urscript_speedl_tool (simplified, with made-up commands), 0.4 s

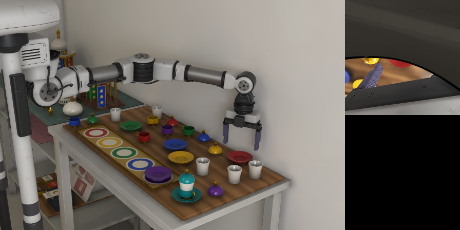R 248 716 1545, -1 100 0, 88 1 -48, 104. Base. Camera 1555, 0 37 93, 100 -1 0

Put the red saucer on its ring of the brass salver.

speedl(in_tool([0.002, 0.001, 0.082, 0.00, 0.00, 0.00]), a=5)
rq_move(14)
set_base([0.000, 0.000, 0.000])
